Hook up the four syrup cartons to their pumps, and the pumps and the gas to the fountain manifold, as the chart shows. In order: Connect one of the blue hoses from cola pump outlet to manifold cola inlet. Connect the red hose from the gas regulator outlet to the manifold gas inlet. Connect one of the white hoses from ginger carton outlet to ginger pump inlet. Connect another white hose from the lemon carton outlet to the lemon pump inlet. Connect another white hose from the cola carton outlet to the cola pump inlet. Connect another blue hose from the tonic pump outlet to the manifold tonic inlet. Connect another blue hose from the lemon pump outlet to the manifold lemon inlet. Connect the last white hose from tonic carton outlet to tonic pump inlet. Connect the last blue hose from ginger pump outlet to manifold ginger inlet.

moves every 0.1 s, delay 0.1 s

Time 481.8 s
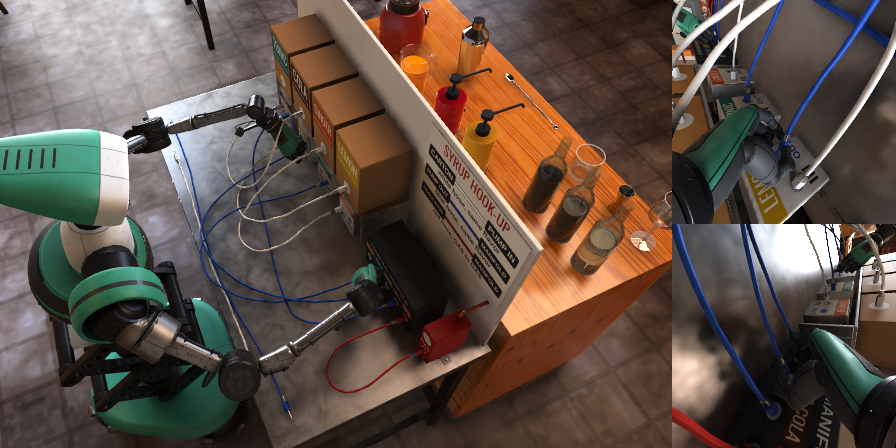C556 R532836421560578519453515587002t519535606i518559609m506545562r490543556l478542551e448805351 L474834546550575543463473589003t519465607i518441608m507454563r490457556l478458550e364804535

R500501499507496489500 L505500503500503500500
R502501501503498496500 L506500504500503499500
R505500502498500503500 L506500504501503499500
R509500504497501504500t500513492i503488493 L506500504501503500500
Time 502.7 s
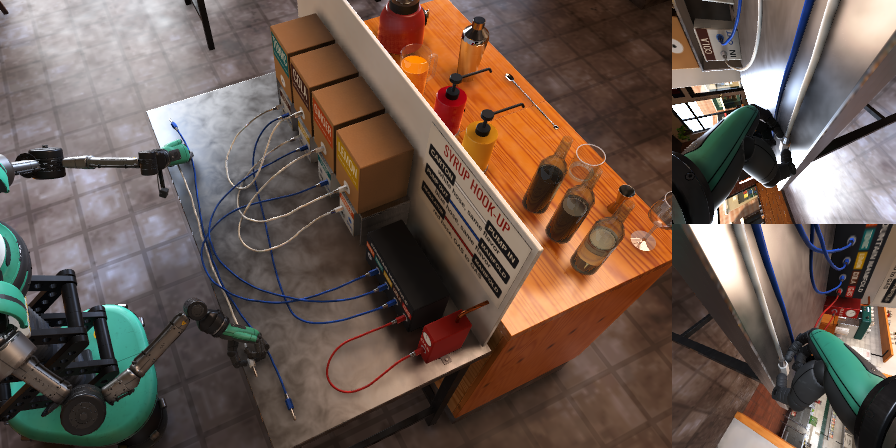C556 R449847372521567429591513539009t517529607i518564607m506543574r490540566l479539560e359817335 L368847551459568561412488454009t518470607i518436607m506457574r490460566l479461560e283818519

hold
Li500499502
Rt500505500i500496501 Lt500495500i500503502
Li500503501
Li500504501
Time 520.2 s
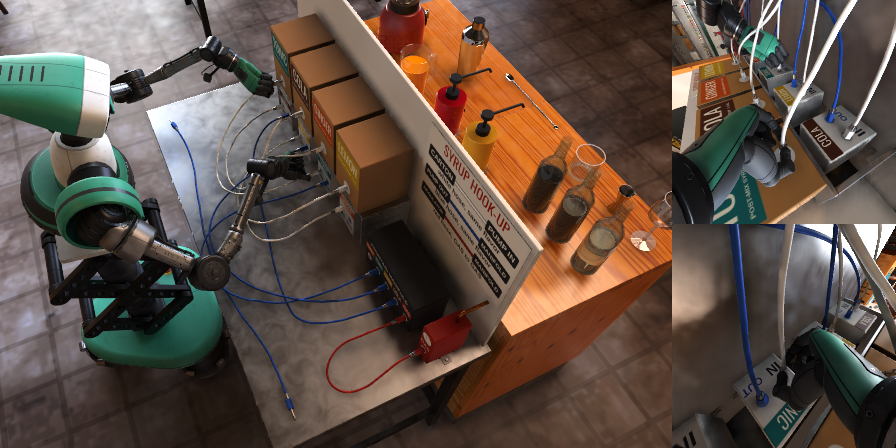C556 R482834520587547511465547581003t518532606i519557608m506544574r490540566l479539559e419815422 L452801587574552542461483591003t517467607i518443608m507457574r490460566l478461560e336809594

Rt500504500i500499500 Lt500500499i500501499
Rt501507496i502492495m500500499r500500499l500500499 Lt501493496i502509495m500500499r500500499l501500499
Rt502516490i503483488m500500497r500500497l500500497 Lt502485491i504517489m500500497r500500497l501500497
Rt503522484i505477482 Lt503479486i505521484
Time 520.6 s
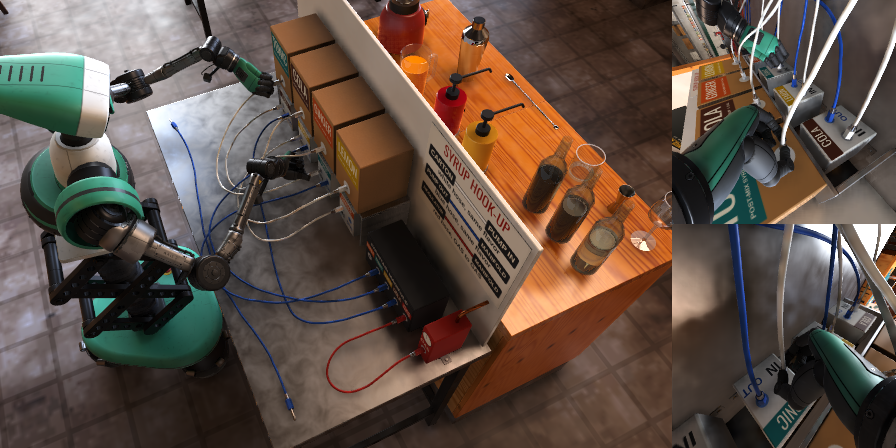C556 R482833520587547511465547581000t518535607i519556609m506544574r490540566l479539559e419815422 L452801587574552542461483590000t517466606i519444608m507457574r490460566l479461560e336809594

Rt503522485m500500497r500500497 Lm500500497r500500497
R501499500m500500497r500500497l501501498 L501499501t503478485i505522483m500500497r500500497l501499497
R502499501i505477482m500500497l501501498 L501499502m500500497
R503499503t503523484m500500497r500500497l501501498 L503499503m500500497r500500497
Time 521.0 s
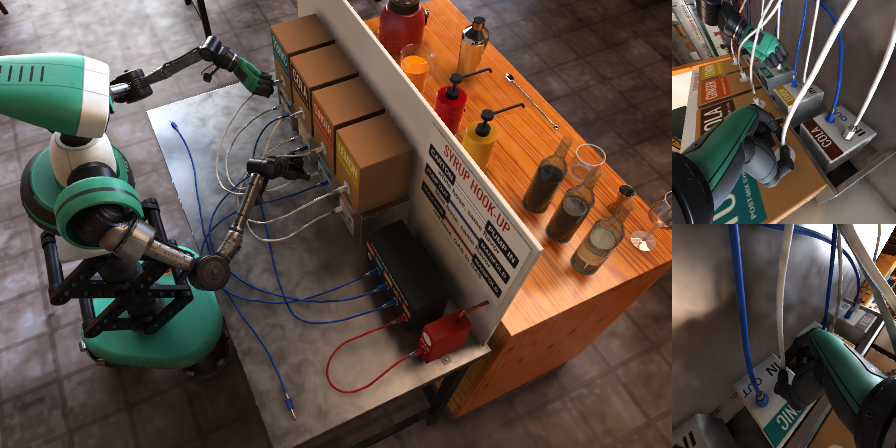C556 R482833520587547511465547581000t518536607i519556609m506544569r490540561l479540556e419815422 L452801587574552542461482591000t517465606i519444609m507457570r490460562l479461556e336809594

R505499503m500500497r500501497l500500498 L504499503t503478485i505523483m500500497r500500497l500500498
L505499503
Rm500500497r500501497l500500498 Lm500500497r500499497l500500498
R505500502
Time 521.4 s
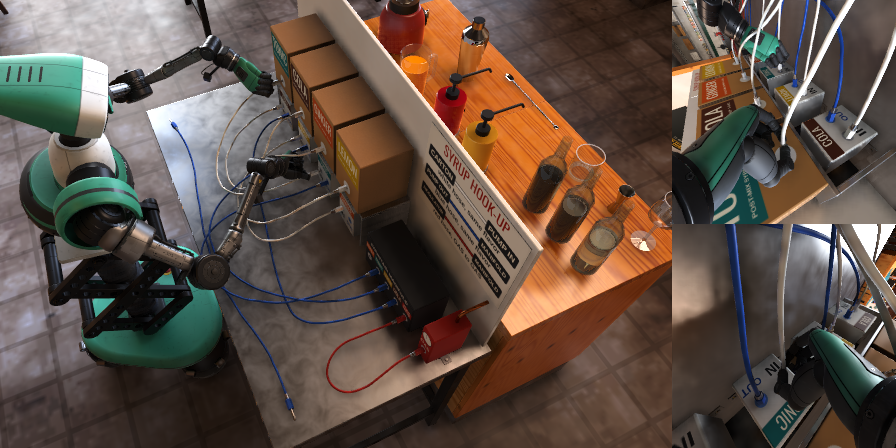C556 R482833521587547511465547581000t518536607i519556609m506544566r490541559l479540553e420814423 L452801587574552542461482591000t518465606i519444609m507457567r490460559l479460553e337809594

hold
Rm500501498r500501499l500501499 Lt503477485m500499498r499499499l500499499
R508500503 L507501505
R511500505 L510502506
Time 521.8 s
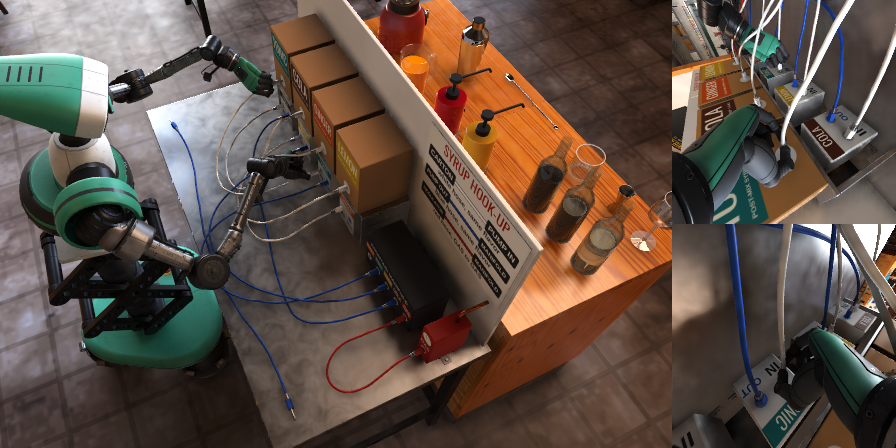C556 R482833521587547511465547581000t518536607i519556609m506544564r490541557l479541552e420814423 L452801587574552542461482591000t518465607i519444609m507457564r490459557l479460552e337809594

R514500506r499502499l500501499 L514502507m500499499r500498499l500499499
R517501507 L517502509
R520501507 L519503510
R519502507 L518503509
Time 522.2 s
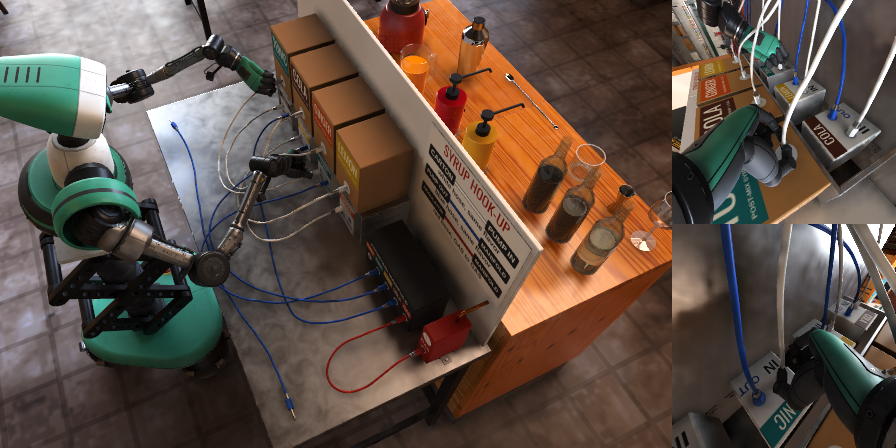C556 R485833522588547511465547581000t519535606i519556609m506545563r490543556l478542551e420814425 L455801588575552542462482591001t521465607i519444608m507455563r490457556l478458551e339809594

R514501505 L512502507
L512502508
hold
hold
hold
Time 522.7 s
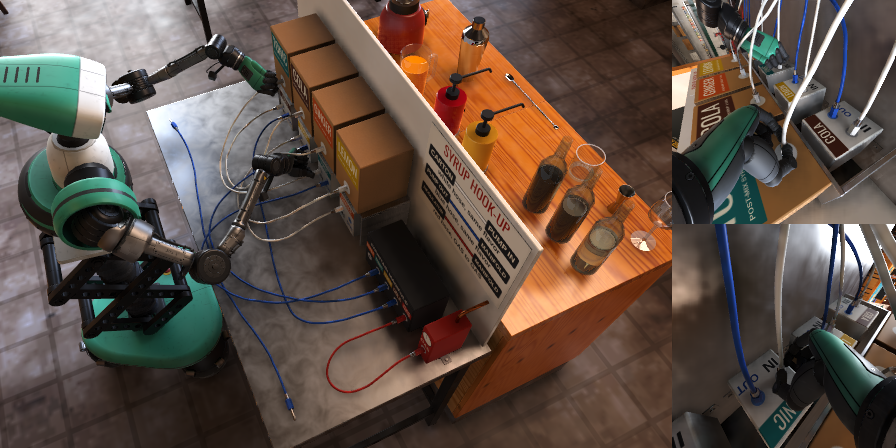C556 R486833523587547511465547581000t520535606i519555608m506545563r490543556l478542551e421813426 L456801588574552542462482591001t522465606i519445607m507455562r490457556l478458551e341808593

R509502502 L507502506
R505502500 L503502504
R502502498 L499502502
R499502497t501523485i505478484 L496502500t500478485i505522485
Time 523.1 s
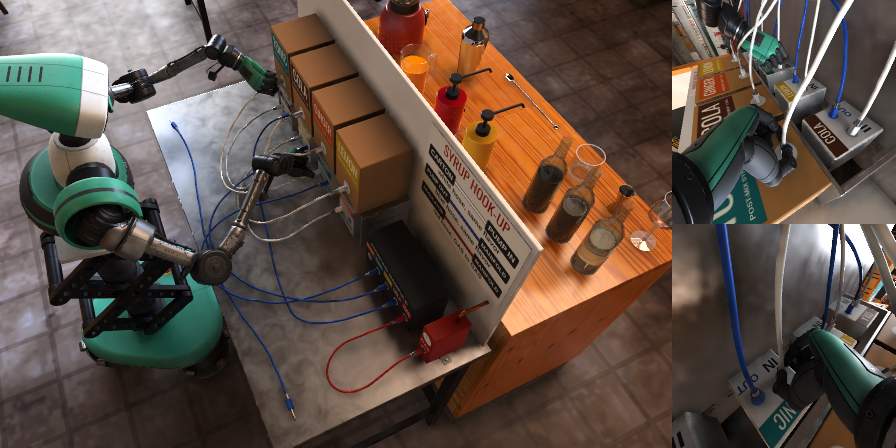C556 R486833523588547511465546581000t519535607i519555608m506545563r490543556l478542551e421813425 L456801588575552542462482591000t522465607i519445608m507455562r490457556l478458551e340809594

Rt500516491i503485490m500500502r500499502l500499501 L496502500t499484490i503514490m500501503r500501502l500501501
Rt499503497i500500497m500498507r500499504l501498505 Lt497498496i500500496m500502507r500501504l501502505
Rt498493500i498512499m500500508r500498508l501497506 Lt496507499i499489499m500500508r500503507l501502507
Rt498490500i498514499r500499505l501498507 Lt497510500i499487499m500501508r500502508l501501506
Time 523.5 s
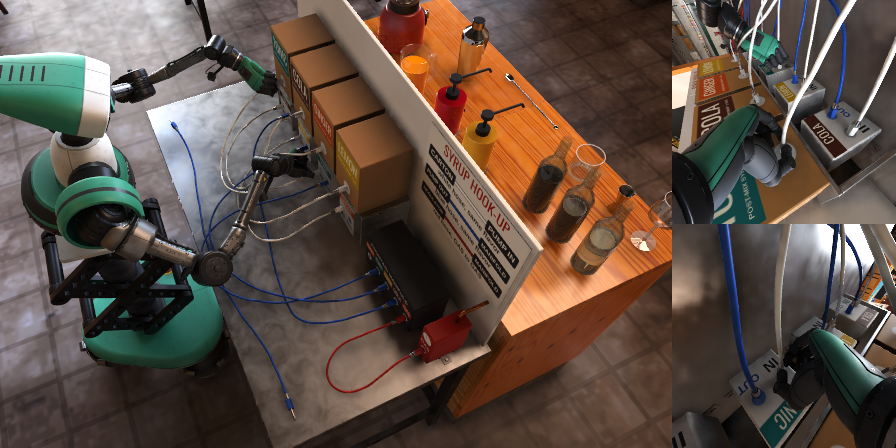C556 R486833522588547511465547581000t518536606i519556608m507543567r490542558l478540553e421814425 L455801589574552542461482591000t519465606i519443607m507457567r490458559l478460553e339809594

Rt499489502i498513501m500500505 Lt498510501i498487501
Rt499494500i499505500m500499504r500500502l500500502 Li499495501m499500504l500500502
Rt500499499i500500501l500500501 Lt500501500
Ri500499500r500500502 Li500502500r500500501l500500501
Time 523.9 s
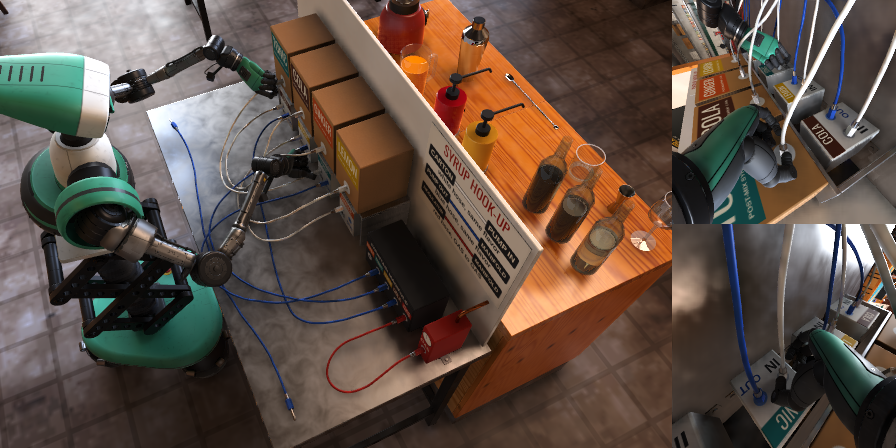C556 R486833522588547511465547581016t517525607i517569608m507543574r490541563l478539559e421814424 L455801588574552542461482590016t517475606i517430608m506457574r490460565l479461559e338809594

Rt500501500i500499500r500500502 L501499500
R500499501 L501499501
R501499501r500499501
R500498500 L500498500
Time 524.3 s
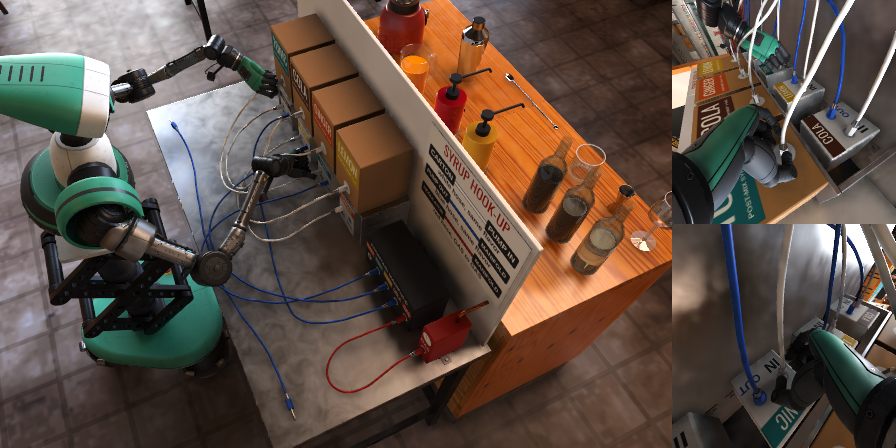C556 R486833522588547511465547581015t517526606i517568608m506543574r490541565l478539559e421814425 L455801589574552542461482590015t517474606i517432608m506456574r490460566l479461559e339809594

R499495499 L499495499
R498491498 L497491498
R496487495 L493487497499499500500
R494485491 L488483495498497500500
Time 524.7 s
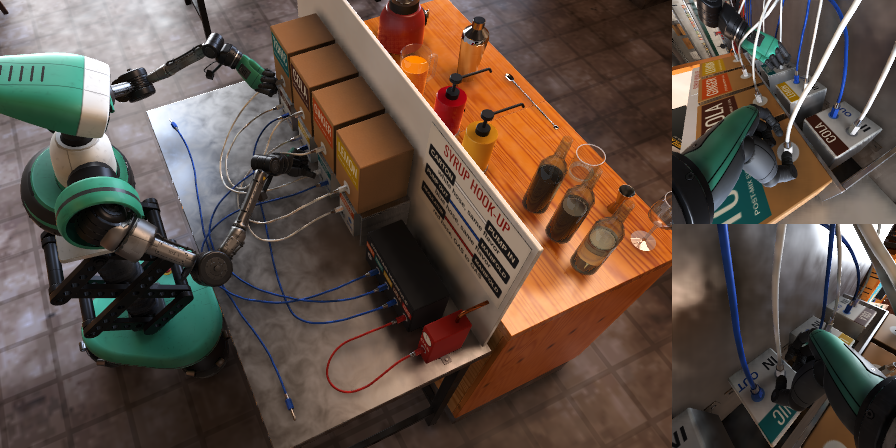C556 R485831522588547511465547581014t517526607i517568608m506543574r490540566l478539559e421813424 L454799588574552542461483590015t517474606i517432608m506456574r490460566l479461559e339808594

R496487482 L481482492495493501500
R499491473 L474483489492489501500e490502502
R500493468 L471485487490487501500
R500493467e493497472 L470485487490486502500
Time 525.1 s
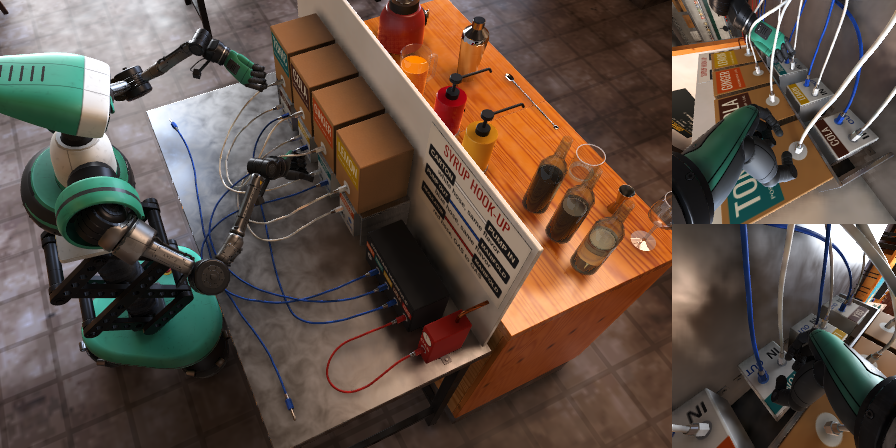C556 R484826513588547511465547581014t517526607i517568608m506543574r490540566l478539559e421812417 L445792584568557546450490586015t517474606i517432608m506456574r490460566l479461559e336808596

R501486471 L474487489491487502500
R500479476 L480490492492490501500
R498467484 L489495496496494501500
R496459491
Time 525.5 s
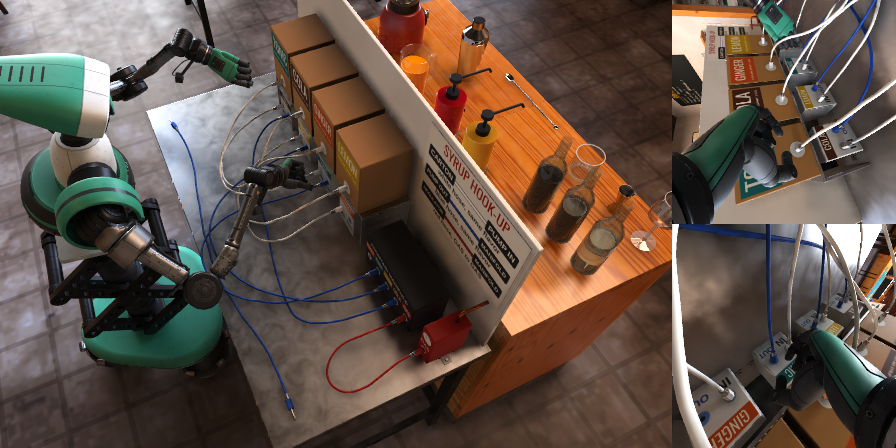C556 R484819501588547511465547581014t517526607i517568608m506543574r490540566l478539559e419809406 L434787580559564549436500577015t517474606i517432608m506456574r490460566l479461559e332808597

R495458495502502502500 L499500500500500500500
R494461496505504503500
R491468496508506505500
R490476495511508506500
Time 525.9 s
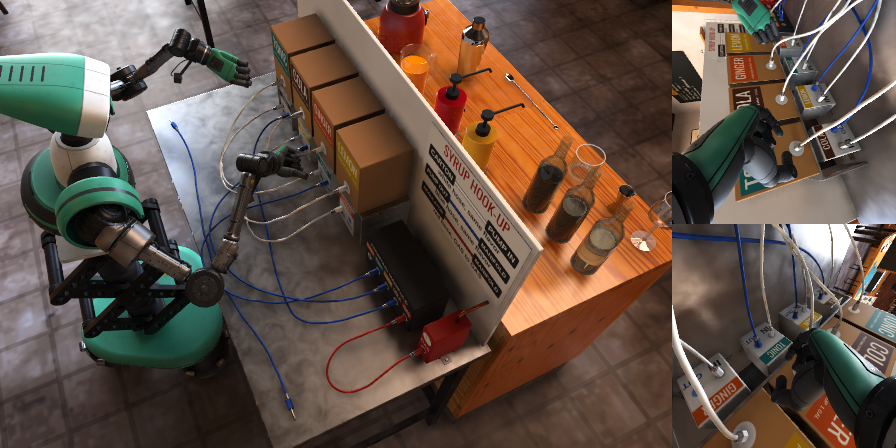C556 R481801498587549510466541585014t517526607i517568608m506543574r490540566l478539559e422803406 L434787580559564549436500577015t517474606i517432608m506456574r490460566l479461559e331808597

R489481495512509507500
R489483494513510508500
R489484494513510508500
R489484494513510508500
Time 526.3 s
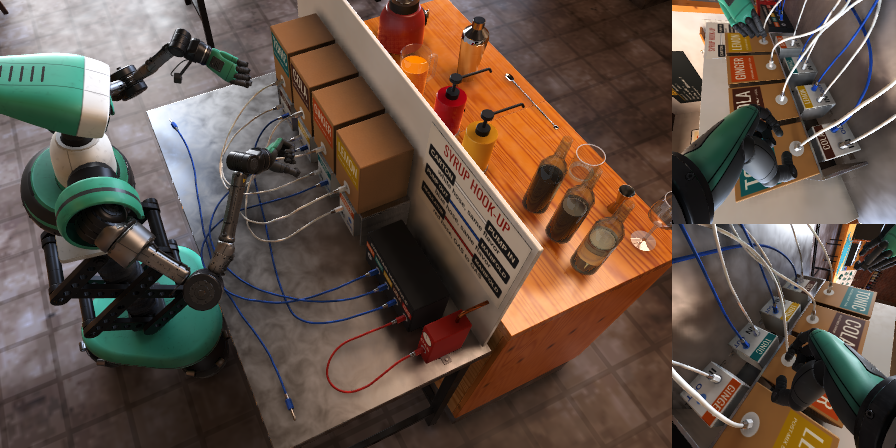C556 R476793496582557509475521595014t517526607i517568608m506543574r490540566l478539559e421803404 L434787580559564549436500577015t517474606i517432608m506456574r490460566l479461559e331808597

R489484494513510508500
R490485494512509507500
R494490497507506504500
R498497499
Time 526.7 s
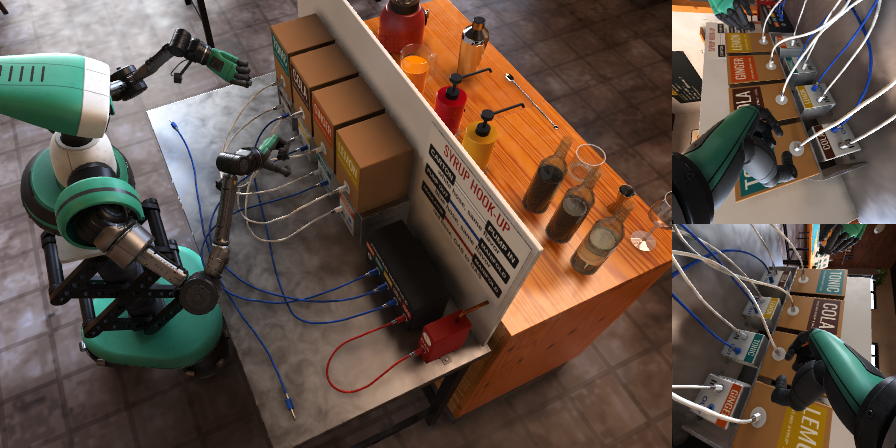C556 R472787493576564509487501599014t517526607i517568608m506543574r490540566l478539559e419804402 L434787580559564549436500577015t517474606i517432608m506456574r490460566l479461559e331808597

hold
R500500500500500500500
hold
B496498500
B489493500
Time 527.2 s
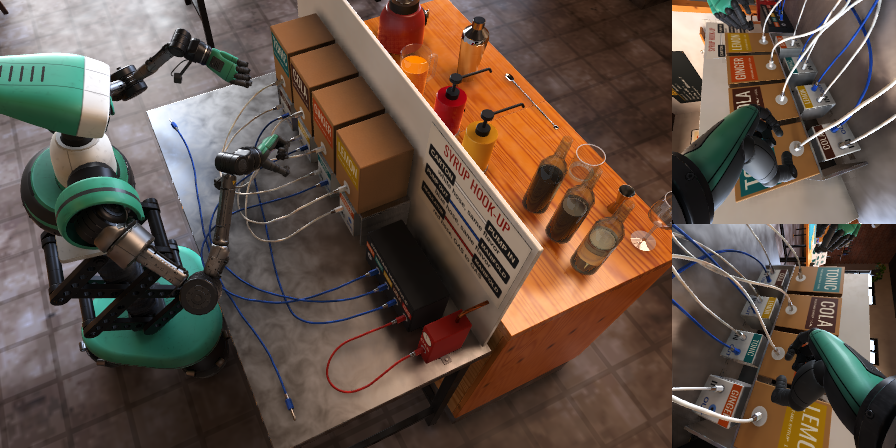C556 R471787493576565509488500599014t517526607i517568608m506543574r490540566l478539559e419804403 L434787580559564549436500577015t517474606i517432608m506456574r490460566l479461559e331808597

L499498498 B481488500
B473484500
B466480500
B461477500
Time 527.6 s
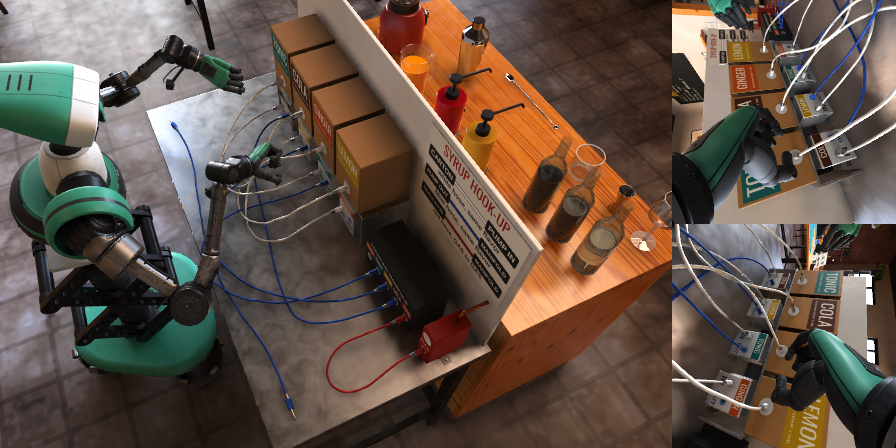C556 R465787484576565509488500599014t517526607i517568608m506543574r490540566l478539559e414804395 L428787571559564549436500577015t517474606i517432608m506456574r490460566l479461559e326808589

B456474500
B452471500
B449470500
B447469500
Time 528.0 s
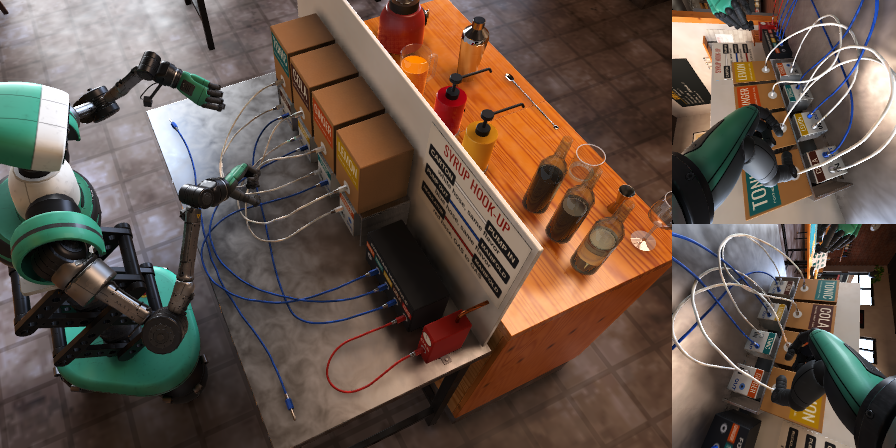C556 R452787466576565509488500599014t517526607i517568608m506543574r490540566l478539559e401804377 L414787553559564549436500577015t517474606i517432608m506456574r490460566l479461559e313808572

B447468501
B448469501
B451471500
B455473500
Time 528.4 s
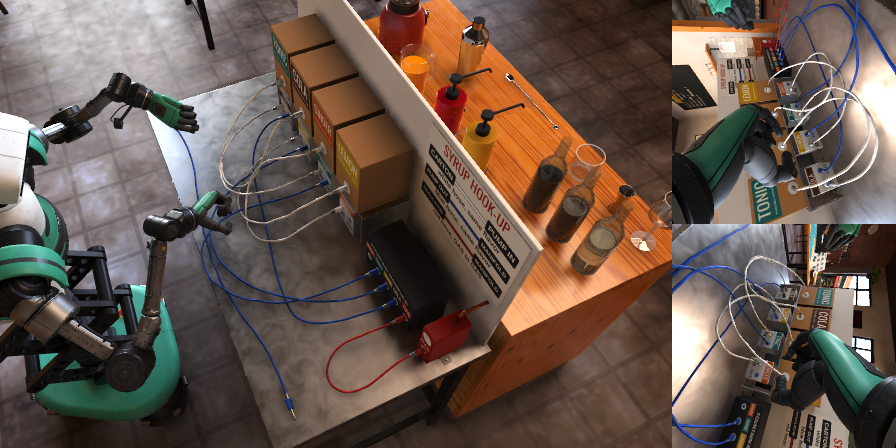C556 R436787444576564509488500599014t517526607i517568608m506543574r490540566l478539559e386804356 L398787531559564549436500577015t517474606i517432608m506456574r490460566l479461559e297808550

B459476500
B465479500
B472483500
B479487500
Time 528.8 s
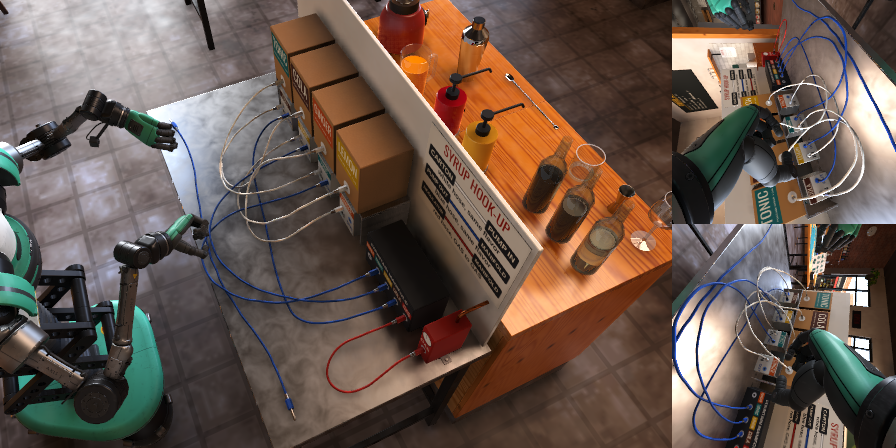C556 R424786428576564509488500599014t517526607i517568608m506543574r490540566l478539559e373804339 L386787515559564550436500577015t517474606i517432608m506456574r490460566l479461559e285808533

B486492500
hold
hold
hold
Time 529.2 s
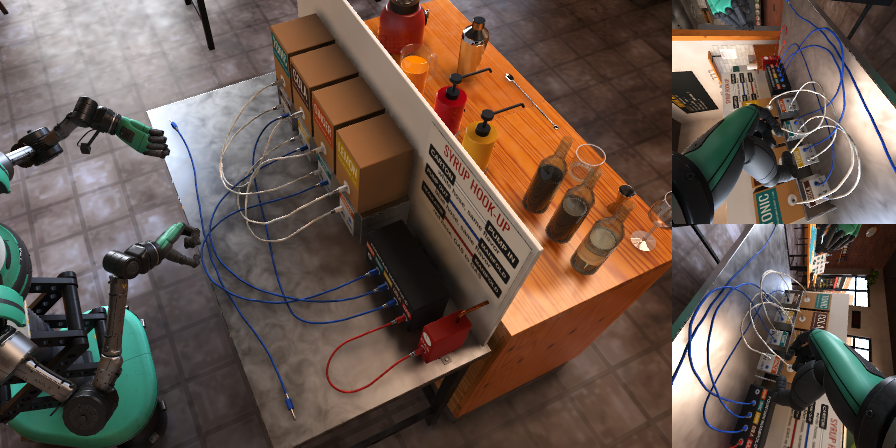C556 R421787423576564509488500599014t517526607i517568608m506543574r490540566l478539559e369805333 L383787510559564550436500577015t517474606i517432608m506456574r490460566l479461559e281808527

hold
hold
hold
hold
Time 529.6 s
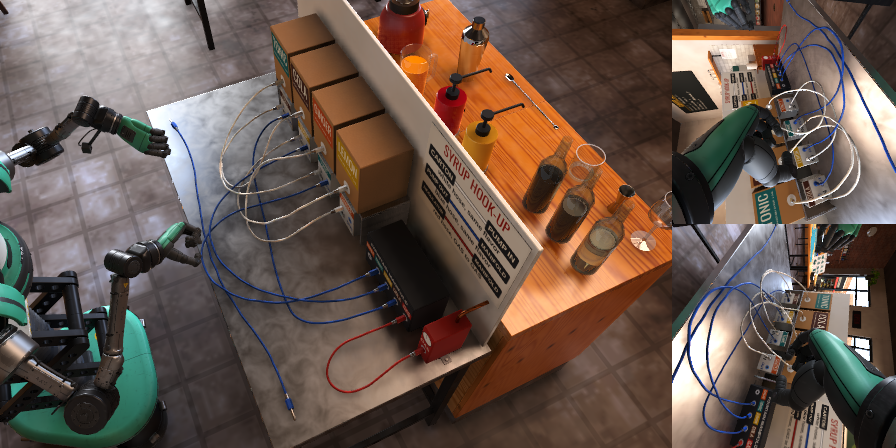C556 R421787424576564509488500599014t517526607i517568608m506543574r490540566l478539559e369804333 L383787511559564549436500577015t517474606i517432608m506456574r490460566l479461559e281808527

hold
hold
hold
R507505488500507500500t500502500i500497500 L497505511500493500500t500498500i500503500
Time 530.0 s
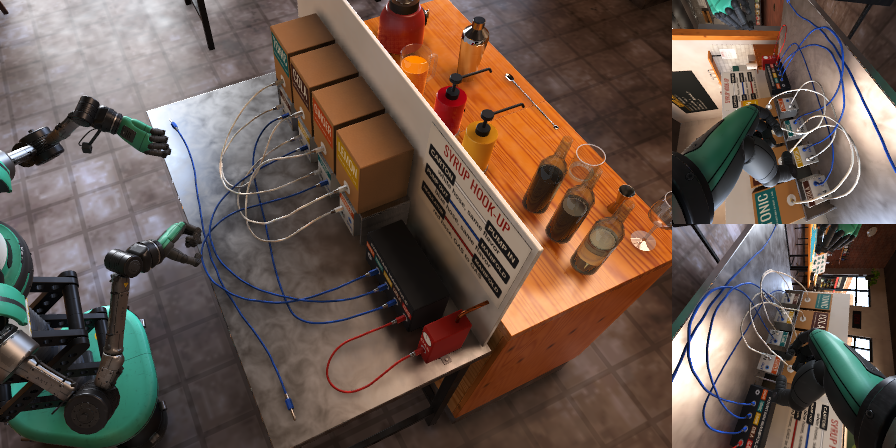C556 R421787424576564509488500599014t517526607i517568608m506543574r490540566l478539559e369804333 L383787511559564549436500577015t517474606i517432608m506456574r490460566l479461559e281808527

R515511476500514500500t500502499i500497499l501500500 L494510522500485500500t500498499i500503499
R518513472501517500500t501509497i501492497m500500498r500500498l501500498 L493512526499482500500t501491497i502509496m501500498r500499498l500500499
R518512472500518501500t500501500i500499500m500501500r500500501l501500500 L493512527499482500500t500498500i500501500m501500500r500499500l500500501
R519512472500518501500t501505498i501494498m500500499r500500499l500500499 L493512527500483500500t500494498i501506498m500500498r500500499l500500499
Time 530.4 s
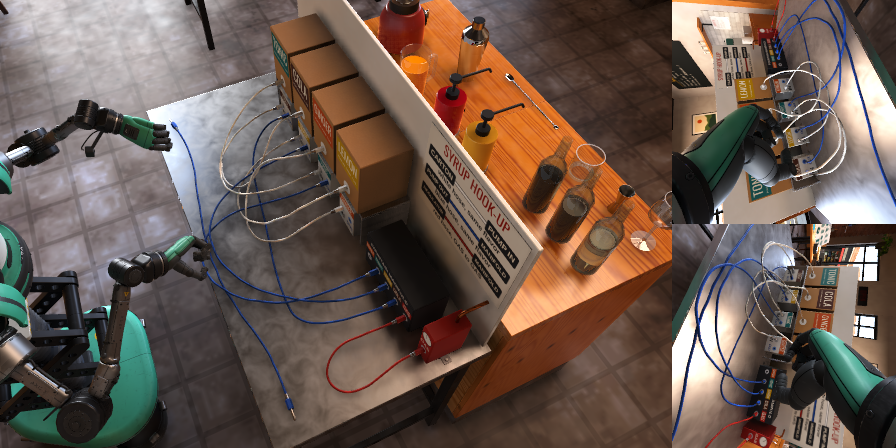C556 R427792414576565494508499600007t517531605i518563606m507543573r490540565l479539558e366805329 L381791521547565560421501562008t518469605i518437606m506456573r490460565l478461559e277809528

R519513473500517500500t500497502i499502502m500500501r500500501l500500501 L494512527500483500500t499503502i499498502m500500501r500500501l500500501
R519513473500517500500t500501499i500497499 L494512527500482500500t500500499i500503500l501500500
R518512472500517500500t500497501i500503501 L494512526500482501500t500503502i499497502
R518512472500517500500i500502501 L494513526499482501500
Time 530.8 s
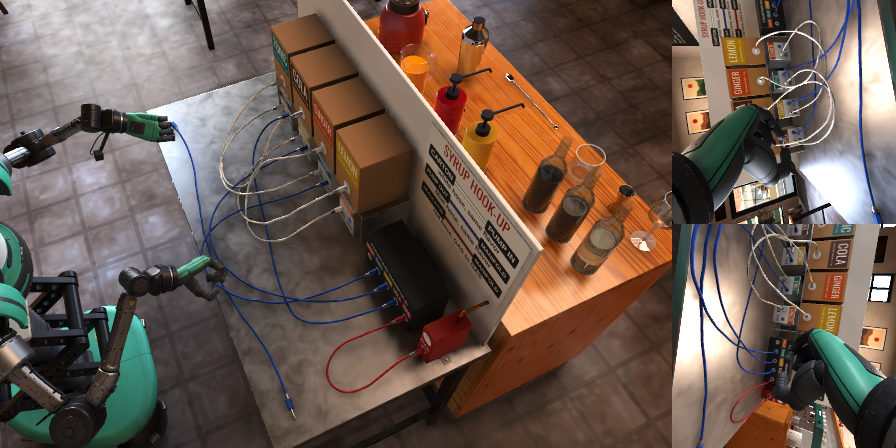C556 R436797401571566475534499594007t517531605i518562607m507543574r490540566l479539559e363805325 L377797533530565570408501539007t517469605i518438607m507457574r490459566l479461559e274810527

R519513472500517500500 L494512527499483500500
R519513473500517500500 L494512528500483500500i500499500
R519513473500517500500 L493512527500482500500
R519512473500517501500 L494512527500482500500
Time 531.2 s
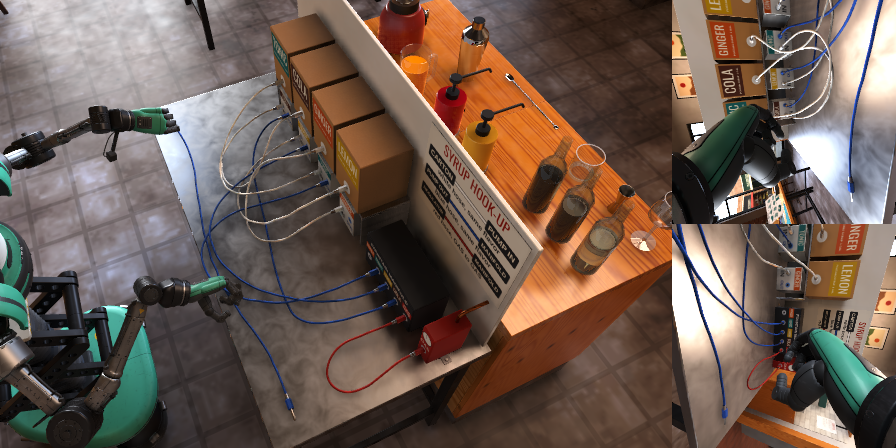C556 R444803388562567459556499583010t518529606i518565608m507543574r490540566l479539559e361806324 L374802545511566574401501513009t517470607i518436608m507456574r490459566l479461559e273811526

R519512472500517501500 L494512527500483501500
R520512472500517500500 L494512528500483500500
R520513472500517500500 L494512528500483500500
R519514472500516500500 L494513528500483500500
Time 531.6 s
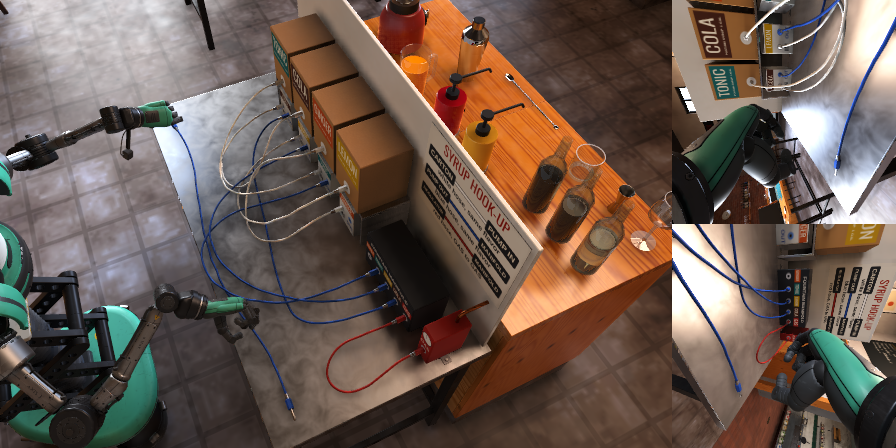C556 R452809375548568445576499565010t518529606i518565608m507543574r490540566l479539559e362807325 L370808558491567573401501487009t517470607i518436608m507456574r490459566l479461559e276812525

R519516471500515500500 L494514529500483500500
R520518470499513500500 L493517530500485500500
R521521469499511500500 L492521531500487501500
R521524468500509500500 L491525534500489501500
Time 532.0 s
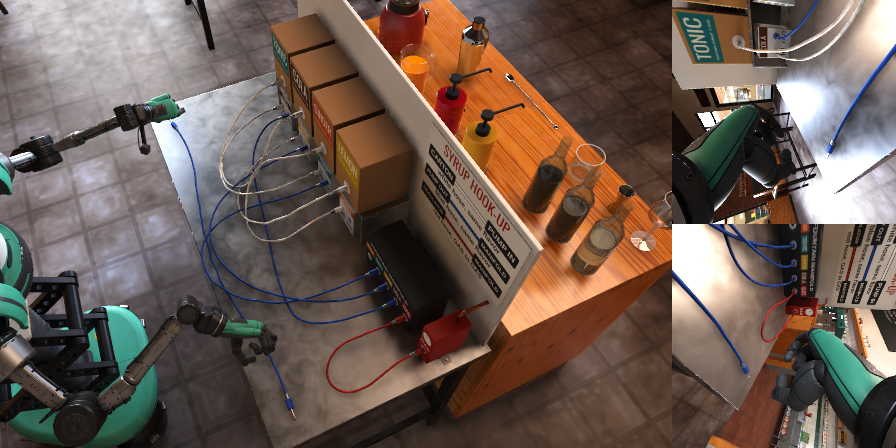C556 R460817362535568435588500547010t518529606i518565608m507543574r490540566l479539559e363808328 L367815570473568569407501463009t517470607i518436608m507456574r490459566l479461559e279813524

R521526468500508499500 L491528536500491500500
R521528467500507499500 L490531536500492499500
R520527469500506500500 L490530534500493500500
R512516481 L494519521500496500500
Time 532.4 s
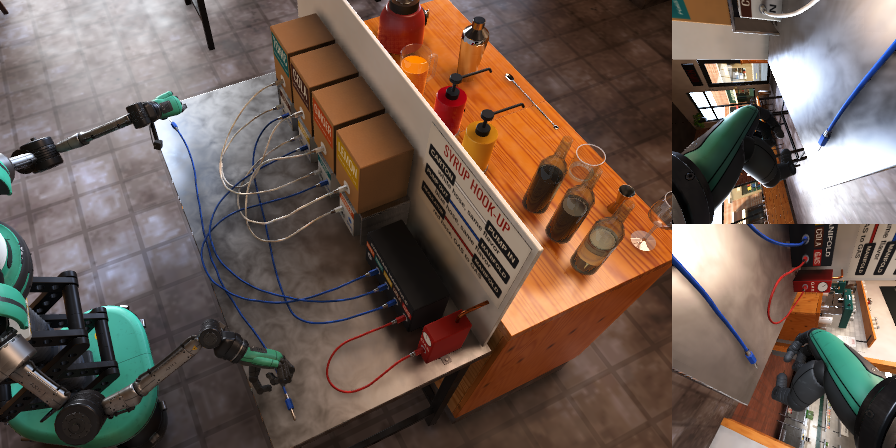C556 R469829347526568432593500536010t518529606i518565608m507543574r490540566l479539559e363809329 L362828586464568563413500450009t517470607i518435608m507456574r490459566l479461559e279814524

R504505494
hold
hold
hold
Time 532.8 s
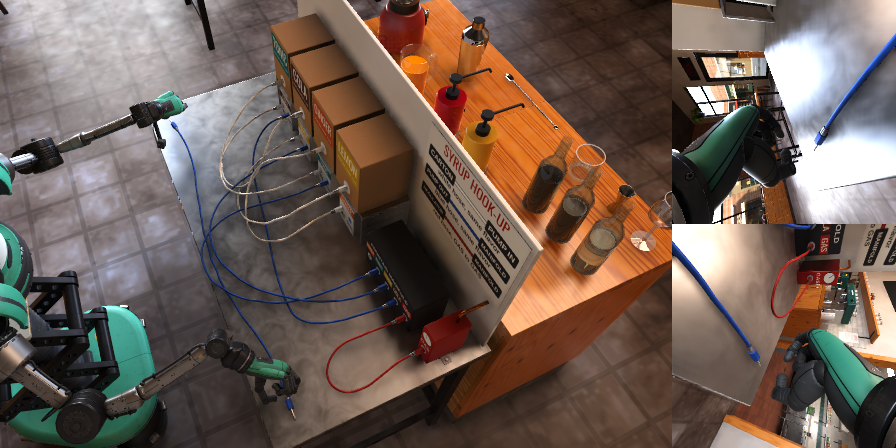C556 R471831344525568431594500535010t518529606i518565608m507543574r490540566l479539559e363810329 L361831589462568563414500448009t517470607i518435608m507456574r490459566l479461559e279814523

hold
L500500501
R501499501
L501499500
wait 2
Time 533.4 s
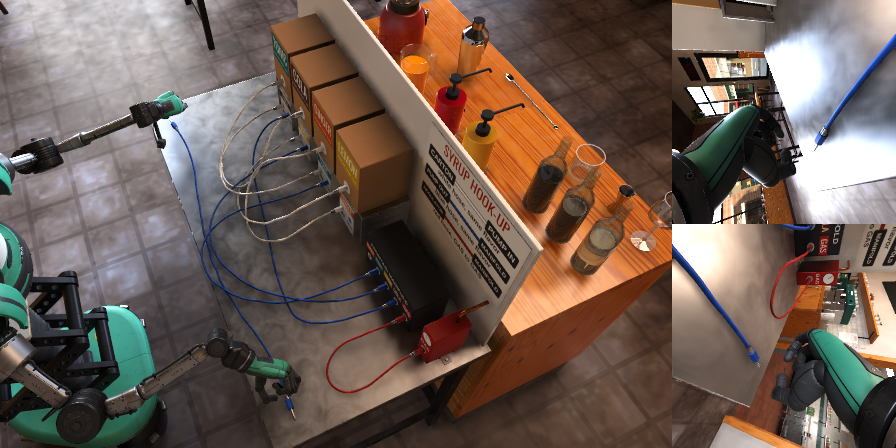C556 R472831344525568431594500535010t518529606i518565608m507543574r490540566l479539559e363809330 L362831590462568563414500448009t517470607i518435608m507456574r490459566l479461559e280814523

hold
R504513500499500504500 L499514498498498504500
R508526500497499508500 L498527497495496507500
R509529501497498508500 L499530498495496508500
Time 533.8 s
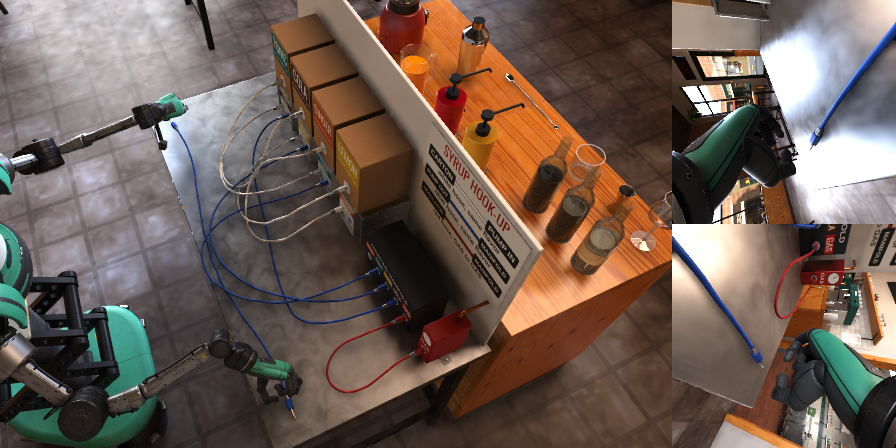C556 R473835344523568431594505535010t518529606i518565608m507543574r490540566l479539559e364810331 L361835589458568560415495447009t517470607i518435608m507456574r490459566l479461559e281814523

R507525500498499506500 L500524498496497506500
R503519500499499504500 L499519498498499504500
R500515500499499502500 L499514499
R500512499 L499512500500500500500
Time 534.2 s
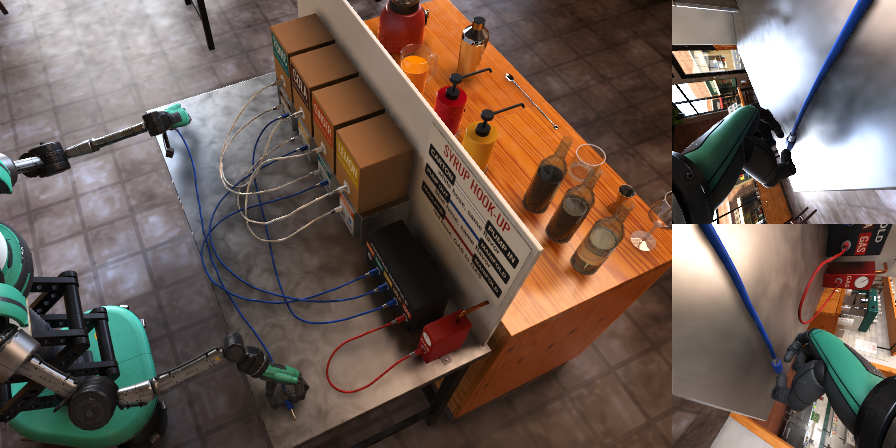C556 R475845344518568429592513536010t518529606i518565608m507543574r490540566l479539559e367810337 L361844588451567555418486444009t517470607i518435608m507456574r490459566l479461559e285816521

R500511500 L500511500
R500508500 L500509499
hold
L500508499
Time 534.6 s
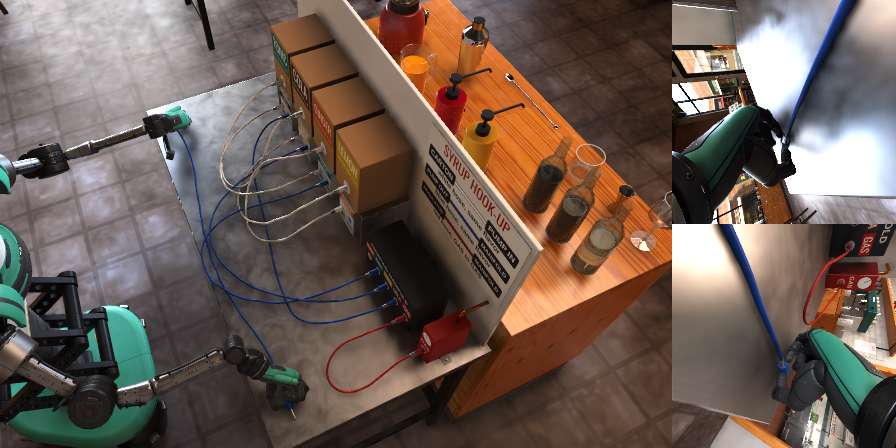C556 R475847344519567429592513537009t518529606i518564607m507543574r490540566l479539559e367811338 L361847588452567556418488444009t517470607i518436607m507456574r490459566l479461559e285816520

Li500499502
Rt500502500i500499501 Lt500497500i500501502
Rt500505500i500496501 Lt500495500i500503502
Li500504501
Li500504501
Rt500502500i501496500 Li501505500
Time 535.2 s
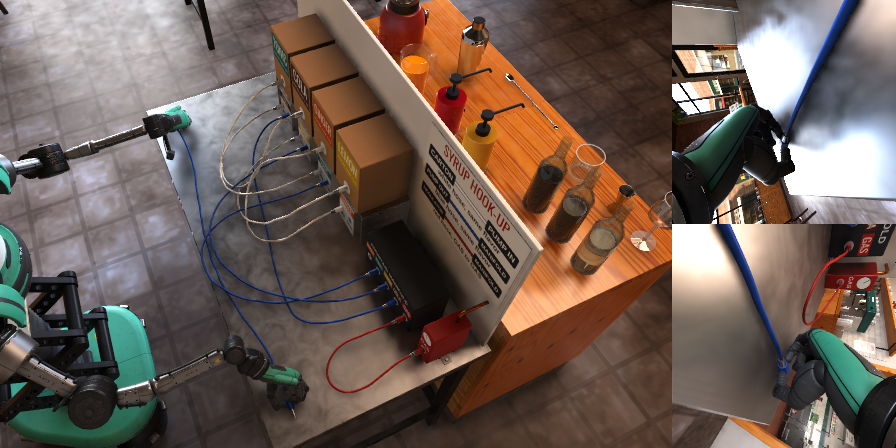C556 R476847345519568429592512537005t518533606i518562607m507543574r490540566l479539559e367811338 L361847588452568556418488444005t517466607i518437608m507456574r490459566l479461559e285817520

Rt500498500i501496500 Lt500499498i500503499
Ri500500501 Lt501491494i502511494m500500497r500500498l500500498
Rt501506497i501493497m500500499r500500499l500500499 Lt503483489i504518489r500500497
Rt502516492i503485492m500500497r500500497l501500498 Lt503481488i504520488m500500497l500500497
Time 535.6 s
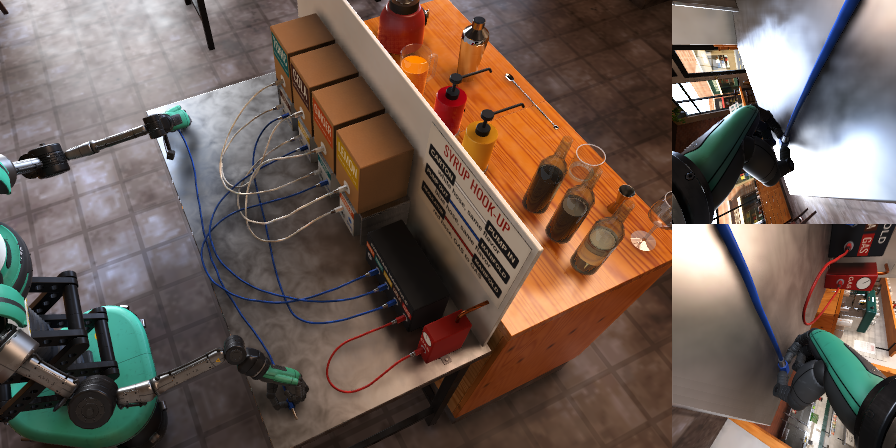C556 R476847345519568429592512537005t517532606i518561607m507543574r490540566l479539559e367811338 L361847588452568556418488444003t517465606i518438607m507456574r490459566l479461559e285817520

Rt503522487i505480487l501500497 Lt502481488m500500497r500500497
Ri504480488m500500497r500500497 Lm500500497r500500497l501500498
Rm500500497r500500497l501501497 Lm500500497l501499498
Rm500500497 Lt502481488i504520489m500500497r500500497l501499498
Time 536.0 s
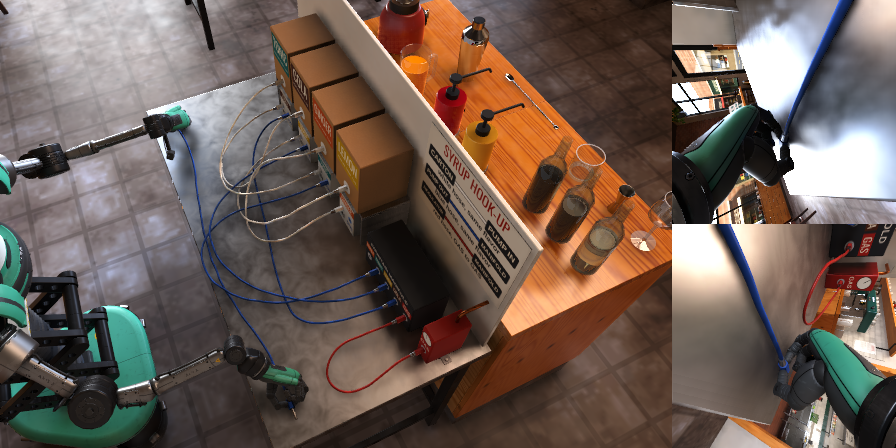C556 R475847344519568429592512537003t518534606i518561607m507543571r490540563l479539557e367811338 L361847588452568556418488444002t518464606i518439606m507456569r490460562l479461556e285817520

Rm500500497r500500497l500501498
Rm500500497r500501497l500500498 Lm500500497r500500497l500500498
R501501501500500500500
Rm500500497r500501497l500501498 Lm500500497r500499498l500500498
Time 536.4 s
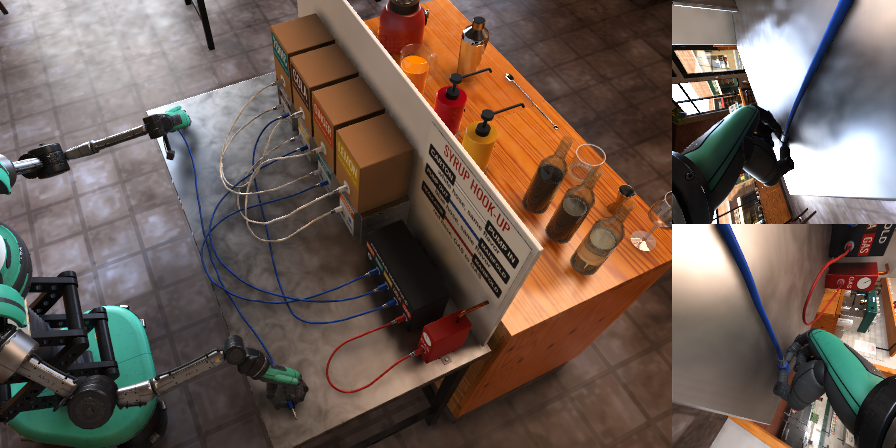C556 R475847344519568429592513537002t518535606i518561607m507543567r490540560l479540554e367811338 L361847588452568556418488444002t518464606i518439607m507456566r490460559l479460554e285816520

R501502500
hold
R501500501i504480487m500501498r500501499l500501499 Lt502481487m500499499r499499499l500499499
hold
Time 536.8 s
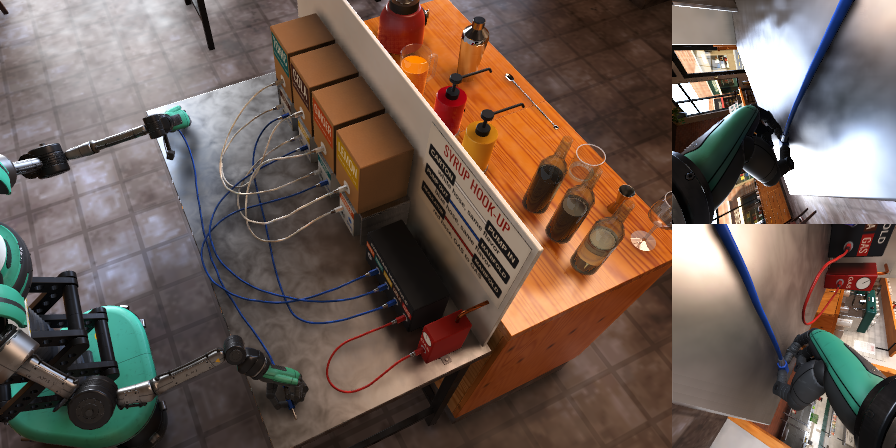C556 R476847344520568429592512537002t519534606i519560607m507543564r490541557l478541552e367811337 L361847588452568556418488444002t518464606i518439607m507456563r491459557l479460552e285817520

hold
Rm500501500r499501499 Li504520488r500499499
R501500501
hold
